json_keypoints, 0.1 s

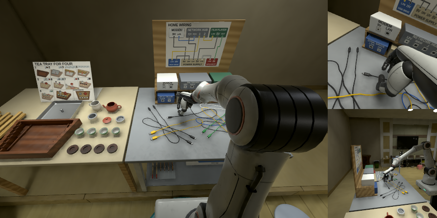R 655 34 62, 0 28 -96, 100 -3 0, 7, tips 24 46 154, 25 88 157, 9 61 105, -14 57 94, -31 56 84. Base. Head -2 42. Camera 25 154 651, 74 -3 -67, -3 -100 0
{"arm": {"points": [654.6, -0.5, 176.9, 641.6, 34.0, 61.9, 668.6, 33.2, 61.8], "thumb": [24.0, 46.1, 154.1], "index": [24.8, 87.5, 157.1], "middle": [8.8, 61.2, 105.1], "ring": [-13.9, 57.5, 93.9], "little": [-30.7, 55.5, 84.3]}, "base": [0.0, 0.0, 0.000], "head": [-0.034, 0.732]}

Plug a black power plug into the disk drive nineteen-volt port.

{"arm": {"points": [659.0, 3.7, 161.1, 642.7, 38.7, 46.7, 669.6, 40.5, 46.6], "thumb": [23.8, 46.2, 154.0], "index": [24.5, 86.7, 156.9], "middle": [8.7, 61.3, 105.0], "ring": [-14.0, 57.6, 93.1], "little": [-30.2, 55.5, 84.1]}}
